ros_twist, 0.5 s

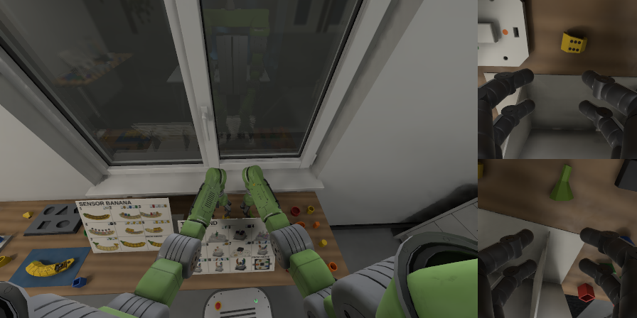R 476 -120 131, -21 -4 -98, 26 -97 -1, 46, tips 18 -31 146, 18 31 147, -18 31 146, -18 -31 146. L 492 57 129, -16 3 -99, -6 -100 -2, 48, tips 19 32 147, 18 -32 146, -18 -32 147, -18 32 146. Base. Camera 113 -8 926, 68 -7 -73, -10 -100 0

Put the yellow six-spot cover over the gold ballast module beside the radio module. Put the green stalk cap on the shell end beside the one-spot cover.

right_twist: {linear: {x: 0.008, y: -0.008, z: -0.111}, angular: {x: -0.07, y: 0.17, z: 0.16}}
right_gripper: {position: 0.046}
right_thumb: {thumb_x: 0.000, thumb_y: 0.000, thumb_z: 0.000}
right_index: {index_x: 0.000, index_y: 0.000, index_z: 0.000}
right_middle: {middle_x: 0.000, middle_y: 0.000, middle_z: 0.000}
right_ring: {ring_x: 0.000, ring_y: 0.000, ring_z: 0.000}
left_twist: {linear: {x: -0.003, y: -0.037, z: -0.112}, angular: {x: -0.01, y: 0.10, z: -0.23}}
left_gripper: {position: 0.047}
left_thumb: {thumb_x: 0.000, thumb_y: 0.000, thumb_z: 0.000}
left_index: {index_x: 0.000, index_y: 0.000, index_z: 0.000}
left_middle: {middle_x: 0.000, middle_y: 0.000, middle_z: 0.000}
left_ring: {ring_x: 0.000, ring_y: 0.000, ring_z: 0.000}
cmd_vel: {linear: {x: 0.000, y: 0.000}, angular: {z: 0.000}}
